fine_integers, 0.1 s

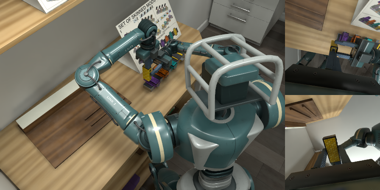R 438 111 980, -58 82 -1, -82 -58 0, 37. L 423 117 1035, 1 0 -100, 57 -82 0, 0. Base. Camera -337 350 1876, 58 -15 -80, -29 -96 -3
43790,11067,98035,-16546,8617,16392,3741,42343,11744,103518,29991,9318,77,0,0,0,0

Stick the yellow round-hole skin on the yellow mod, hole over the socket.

43757,11098,98375,-16456,8570,16467,0,42341,11740,103589,30015,9341,83,443,3,1,1
